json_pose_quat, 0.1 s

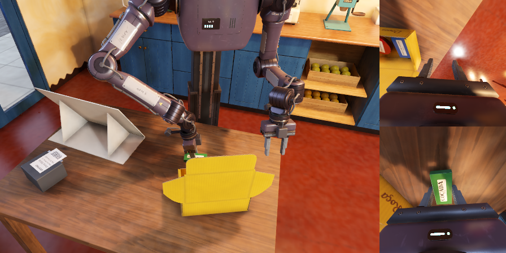R 276 -101 17, 5 20 -98, -98 21 0, 45. L 425 173 162, 26 0 -97, 3 100 0, 48. Base. Camera 1071 -226 844, -77 10 -63, 12 99 1
{"right": {"position": [0.276, -0.101, 0.017], "rotation": [0.082, -0.624, 0.775, 0.065], "gripper": 0.045}, "left": {"position": [0.425, 0.173, 0.162], "rotation": [0.132, 0.014, 0.991, 0.000], "gripper": 0.048}, "base": [0.000, 0.000, 0.000]}

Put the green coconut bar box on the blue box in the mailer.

{"right": {"position": [0.276, -0.101, 0.034], "gripper": 0.041}, "base": [0.000, 0.000, 0.001]}
